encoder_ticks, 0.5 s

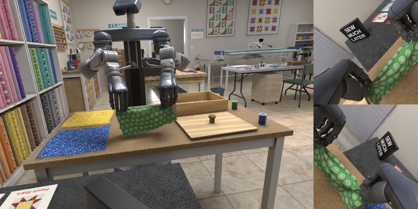R joints 11 72 -56 46 45 -63 12, 723 -95 132, 1 0 -100, 97 25 1, 0, tips 15 39 125, 21 52 126, 4 51 127, -12 47 122, -28 49 109. L joints 9 73 -55 43 46 -62 11, 727 82 132, 0 0 -100, -96 27 0, 0, tips 15 -40 124, 22 -54 126, 4 -56 125, -12 -48 121, -27 -50 109. Torso joints 562. Base. Camera 1487 -72 360, -95 15 -28, 17 98 -5
2175,2868,1412,2567,2565,1335,2189,0,15,39,125,21,52,126,4,51,127,-12,47,122,-28,49,109,2148,2878,1417,2534,2570,1343,2178,0,15,-40,124,22,-54,126,4,-56,125,-12,-48,121,-27,-50,109,562,0,0,2048

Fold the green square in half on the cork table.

2169,2879,1417,2555,2569,1331,2183,0,16,53,121,20,44,123,4,46,124,-12,47,122,-27,50,109,2143,2888,1422,2524,2573,1339,2173,0,16,-48,121,21,-46,123,4,-55,124,-12,-48,121,-27,-50,109,562,0,0,2048
